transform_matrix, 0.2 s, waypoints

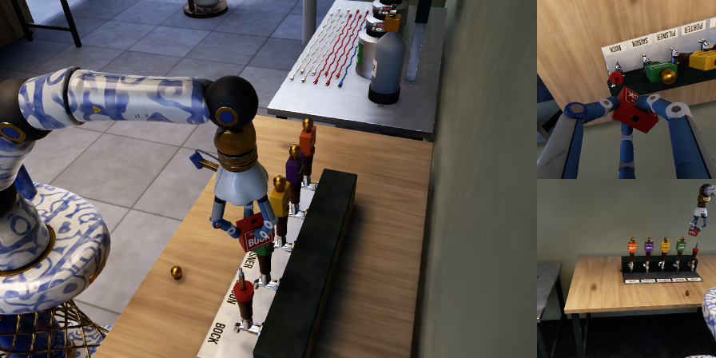R 613 69 372, 1 1 -100, 67 74 1, 30, tips 0 -21 146, 20 13 146, -21 13 146. Base. Camera 854 -404 941, -29 70 -66, 94 35 -4
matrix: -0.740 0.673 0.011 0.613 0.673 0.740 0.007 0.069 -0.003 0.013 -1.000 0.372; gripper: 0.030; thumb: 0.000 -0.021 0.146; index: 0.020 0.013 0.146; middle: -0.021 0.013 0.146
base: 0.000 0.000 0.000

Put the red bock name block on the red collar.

matrix: -0.902 0.432 0.008 0.611 0.432 0.902 0.010 0.054 -0.003 0.012 -1.000 0.368; gripper: 0.015; thumb: 0.000 -0.017 0.145; index: 0.007 0.009 0.141; middle: -0.008 0.009 0.140
